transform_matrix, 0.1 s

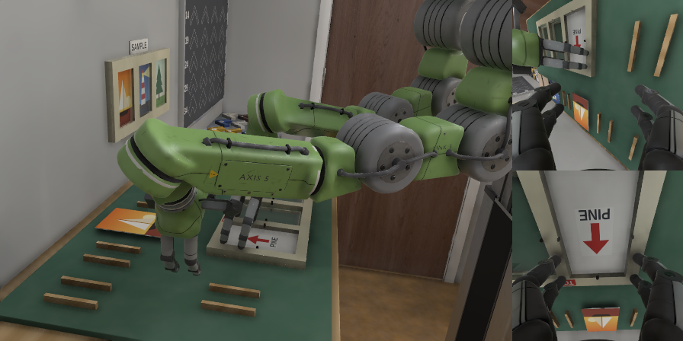R 483 92 49, 17 -1 -98, 3 100 0, 104, tips 18 -61 147, 18 59 147, -18 60 147, -18 -60 147. L 533 272 121, 0 -67 -74, 0 74 -67, 108, tips 18 62 147, 18 -62 146, -18 -62 147, -18 62 147. Base. Camera 352 924 489, 12 -93 -35, -99 -15 7
right matrix: -0.985 0.027 0.173 0.483 0.026 1.000 -0.006 0.092 -0.173 -0.002 -0.985 0.049; gripper: 0.104; thumb: 0.018 -0.061 0.147; index: 0.018 0.059 0.147; middle: -0.018 0.060 0.147; ring: -0.018 -0.060 0.147
left matrix: -1.000 -0.002 0.004 0.533 -0.004 0.745 -0.667 0.272 -0.002 -0.667 -0.745 0.121; gripper: 0.108; thumb: 0.018 0.062 0.147; index: 0.018 -0.062 0.146; middle: -0.018 -0.062 0.147; ring: -0.018 0.062 0.147
base: 0.000 0.000 0.000

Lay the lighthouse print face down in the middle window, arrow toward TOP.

right matrix: -0.985 0.027 0.173 0.483 0.026 1.000 -0.006 0.093 -0.173 -0.002 -0.985 0.053; gripper: 0.105; index: 0.018 0.060 0.147; middle: -0.018 0.061 0.147
left thumb: 0.018 0.061 0.147
